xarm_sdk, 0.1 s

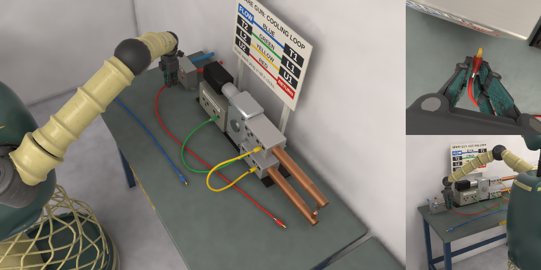R 812 191 67, -1 0 -100, -1 -100 0, 14. Camera 228 -1034 1321, 34 54 -78, 85 -52 1
arm.set_servo_cartesian([811.6, 191.2, 66.6, 179.9, 0.8, -0.7])
arm.set_gripper_position(108)

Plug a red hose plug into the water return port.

arm.set_servo_cartesian([813.3, 193.2, 66.7, 179.9, 0.8, -0.7])
arm.set_gripper_position(0)
